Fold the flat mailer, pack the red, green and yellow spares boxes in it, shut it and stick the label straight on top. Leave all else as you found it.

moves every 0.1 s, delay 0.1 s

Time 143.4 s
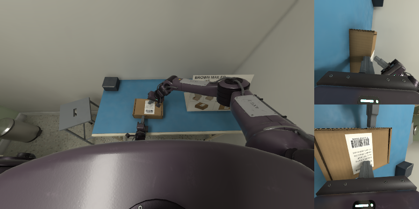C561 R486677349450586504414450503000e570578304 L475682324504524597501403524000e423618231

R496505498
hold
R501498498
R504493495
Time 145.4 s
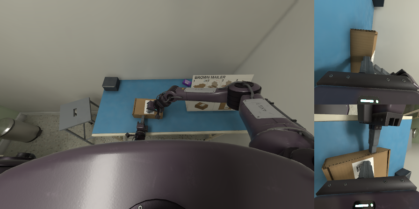C561 R487674330450586505414450503000e582578301 L476683325504524597501403524000e423618232

R509485500
hold
hold
R499499499
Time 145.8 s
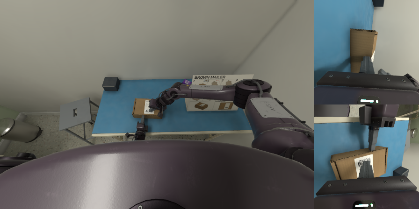C561 R489671331450586504414450503000e585576301 L475683325504524597501403524000e423618232

hold
hold
hold
L501499499
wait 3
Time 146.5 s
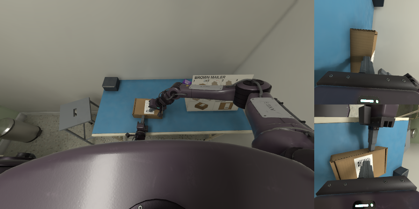C561 R489671331450586504414450503000e585576301 L476683325504524597501403524000e423618231

R512489496500500500510 L489492485500500500506
R524478494500500500522 L477483472500500500518
R529473493e529480493 L473473474
R528473491500500500536 L474464483501500500534
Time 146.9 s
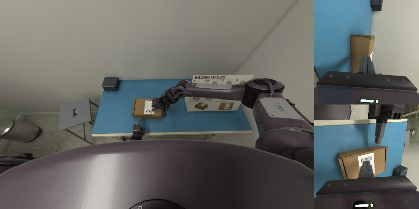C561 R497663329450586504414450503013e594571298 L468676317504524597501403524015e412613226

R528474492 L474461488e461478497
R528475493500500500523 L474460490500500500521
R528475493 L474460490
R526476493 L476462491
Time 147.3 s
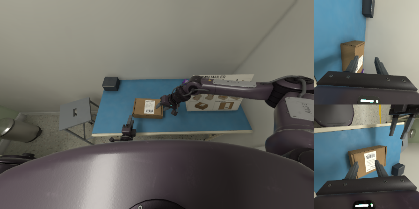C561 R510651326450586505414450503051e607563292 L456658312504525597501403525050e395601224

R516485494 L486477494
L495492497
hold
hold
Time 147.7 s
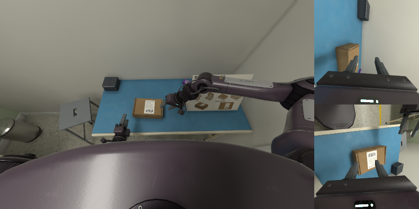C561 R514648325450586505414450503051e610561289 L452652311504524597501403524050e391596224

L501499500
hold
hold
hold
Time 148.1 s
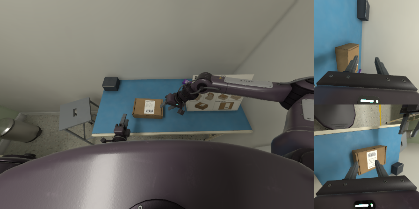C561 R514648325450586504414450503051e610561289 L453652311504524597501403524050e391597224

L500500499
hold
hold
hold
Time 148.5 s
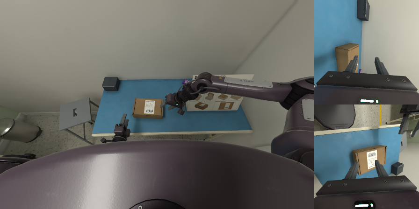C561 R514648325450586504414450503051e610561289 L453652311504524597501403524050e391597224

hold
hold
hold
hold
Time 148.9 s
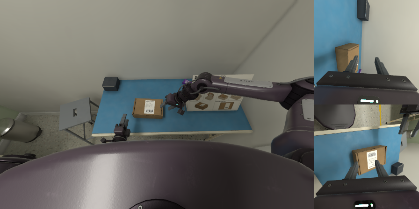C561 R514648325450586504414450503051e610561289 L453652311504524597501403524050e391597224

done
